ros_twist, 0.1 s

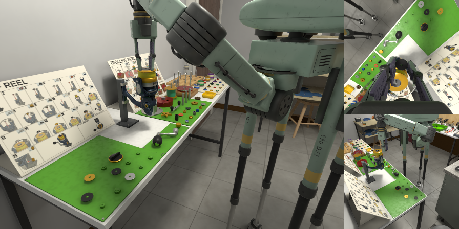R 502 -325 299, 0 0 -100, 98 -21 0, 30. Base. Camera 791 367 431, -46 -79 -41, -87 50 1

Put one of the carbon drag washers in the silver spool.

twist: {linear: {x: -0.051, y: -0.052, z: 0.004}, angular: {x: 0.00, y: 0.00, z: 0.00}}
gripper: {position: 0.025}
cmd_vel: {linear: {x: 0.000, y: 0.000}, angular: {z: 0.00}}
